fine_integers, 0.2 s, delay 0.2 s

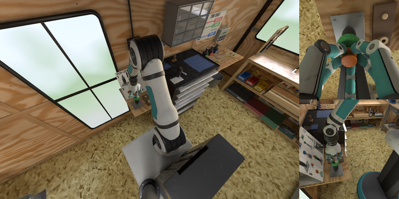R 557 -69 165, 0 0 -100, -90 -44 0, 26, tips 0 -21 147, 19 -8 146, 15 15 146, -9 19 146, -21 -4 146. Camera 3 147 912, 48 -32 -82, -55 -83 0
55650,-6909,16486,26619,-16643,-48,2609,0,-2110,14684,1929,-808,14628,1488,1456,14616,-938,1903,14604,-2067,-374,14589

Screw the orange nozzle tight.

55689,-6895,20838,26872,-16805,1070,5374,0,-3584,14668,3434,-1173,14722,2150,2933,14721,-2119,2956,14707,-3530,-1127,14681
